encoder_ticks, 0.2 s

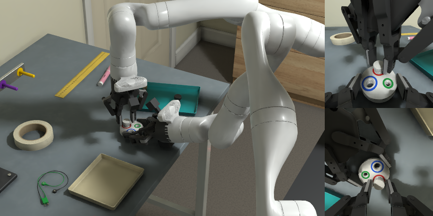R joints 23 69 -38 31 35 86 101, 653 27 853, -1 0 -100, 61 79 0, 31. L joints 58 59 14 113 -50 -54 -2, 621 28 821, 93 -1 -37, -1 -100 0, 69. Camera -96 1053 1813, 42 -69 -59, -85 -52 0
2305,2832,1611,2402,2448,3029,3199,31,2705,2721,2212,3335,1478,1438,2030,69

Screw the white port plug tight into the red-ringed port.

2305,2832,1613,2402,2447,3028,3191,18,2704,2721,2212,3335,1479,1438,2029,60
